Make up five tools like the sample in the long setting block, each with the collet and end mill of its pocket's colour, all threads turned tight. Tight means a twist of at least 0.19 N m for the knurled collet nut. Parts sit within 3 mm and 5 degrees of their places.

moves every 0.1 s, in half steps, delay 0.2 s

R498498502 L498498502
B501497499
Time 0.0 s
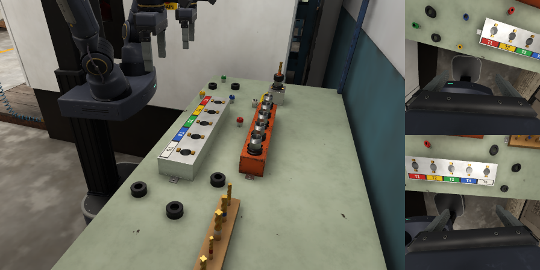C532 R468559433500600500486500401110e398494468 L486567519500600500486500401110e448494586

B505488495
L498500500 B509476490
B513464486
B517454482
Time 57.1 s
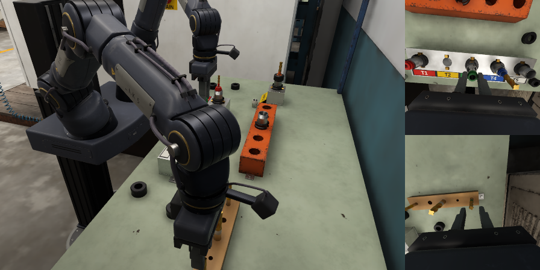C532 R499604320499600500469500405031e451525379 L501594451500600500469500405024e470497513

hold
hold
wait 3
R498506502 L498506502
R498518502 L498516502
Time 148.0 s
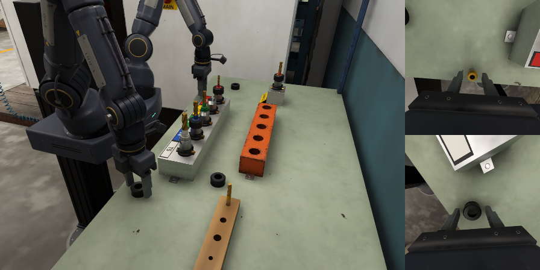C532 R458628384501600499578499437060e433498404 L499624534500600500469500405044e464499555

R498498500500500500460 L498500500500500500460
R498498500500500500460
R498500500500500500460 L498498500500500500466
R498500500500500500490
R498500500500500500490
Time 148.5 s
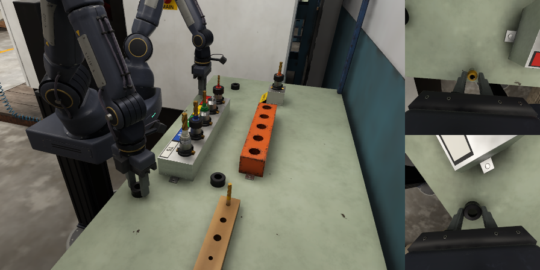C532 R458628384501600499578499437041e433498404 L499624534500600500469500405025e464499555

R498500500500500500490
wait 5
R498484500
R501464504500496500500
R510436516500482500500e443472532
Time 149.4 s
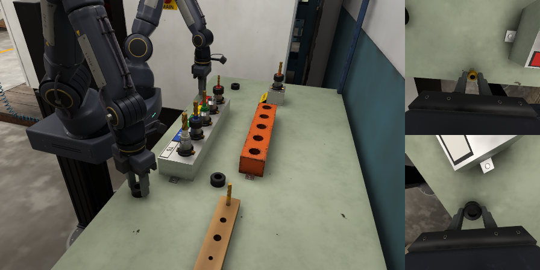C532 R458628384500600500578500437041e432497405 L499624534500600500469500405024e464499555

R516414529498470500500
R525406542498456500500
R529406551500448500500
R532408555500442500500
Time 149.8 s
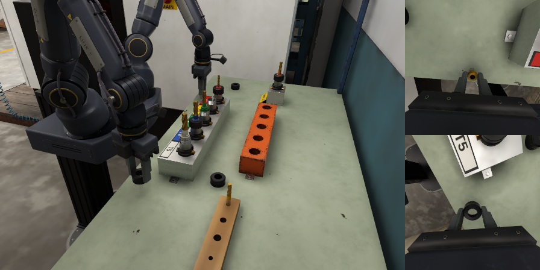C532 R460614389500600499586499450041e415492410 L499624534500600500469500405024e464499555

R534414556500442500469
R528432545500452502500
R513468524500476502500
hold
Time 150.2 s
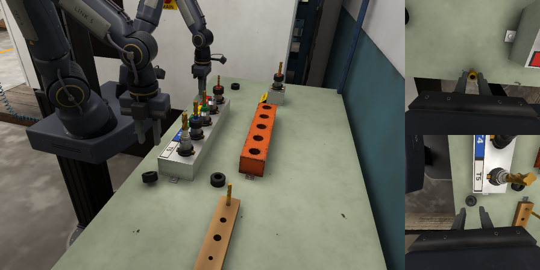C532 R467595400501600498599499489031e403492407 L499624534500600500470500405024e464499555

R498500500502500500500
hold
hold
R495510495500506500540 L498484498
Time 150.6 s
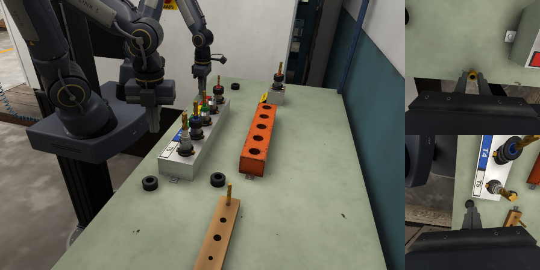C532 R468593401500600499600500495000e403492407 L499624534500600500469500405024e464499555

R494522489500514500540 L499468494
R490544480500524500540 L501446477
R486562472500534498540 L505430456
R485576466500540498540 L507428437
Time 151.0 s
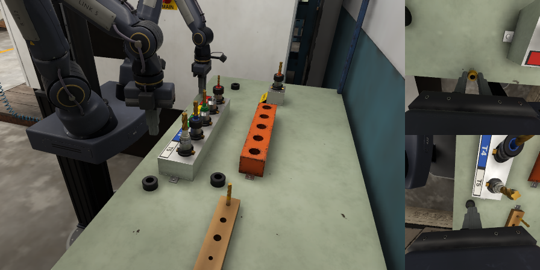C532 R468596400500600499599500488013e406491409 L499619533500600500470500405024e458496555

R484580464500542500500 L508430423
R488570470500536500500 L509438418
R491558477500526498500 L511442416
R493542487500516498500 L511444414
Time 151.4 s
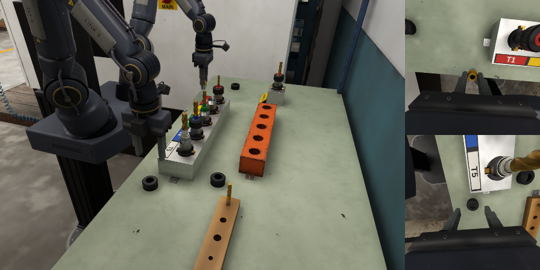C532 R465612393500600499592500460060e422493411 L501605519500600501469501405024e453495553

R495526495500508500500 L510446410
R496510499 L510454410
R498502500 L511462406
L512472401
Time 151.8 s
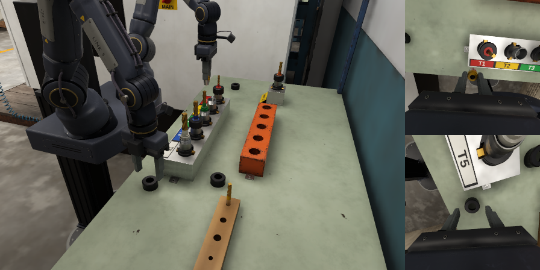C532 R464620390500600499587500451060e429495410 L504593501500600501470501405024e459495550

L512486401
L511506414
L508520429
L504526458
